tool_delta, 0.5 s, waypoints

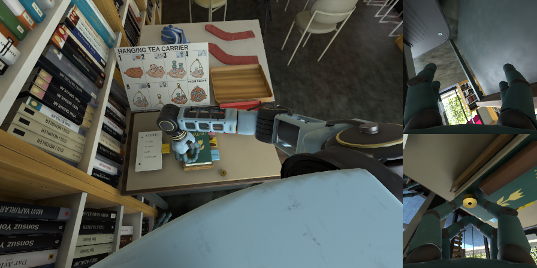R -40 652 266, 27 94 -20, 61 0 79, 18, tips 19 -17 130, 19 17 131, -19 5 127, -19 -5 127. L -137 880 11, 52 66 54, -30 -46 84, 112, tips 19 66 131, 19 -66 131, -19 -66 131, -19 66 131. Base. Head -27 60. Camera 1529, 0 87 50, 100 0 0

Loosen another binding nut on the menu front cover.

R507515497459500387485t500526486i500459473m500474481r500527481 L500500500500500500500 B500500500 E500499
